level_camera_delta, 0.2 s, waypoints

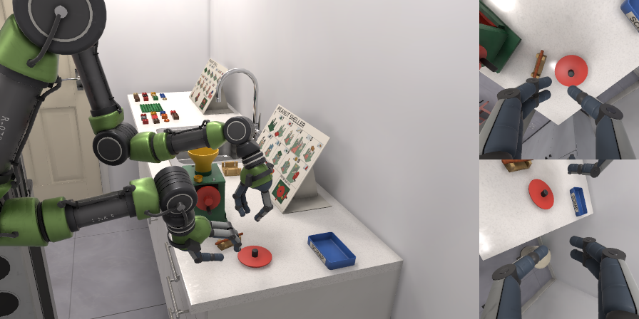R -15 558 771, 66 65 39, 70 -72 1, 33, tips 0 -26 145, 12 24 146, -12 24 146. L 48 571 963, -8 100 6, 80 10 -59, 24, tips 0 22 145, 12 -20 147, -12 -20 147. Base. Camera 709, 1 39 92, 100 -3 0

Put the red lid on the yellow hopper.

R500500500t500500500i500500500m500500500 L514555482499505499501t500499500i500500500m500500500 B500500500
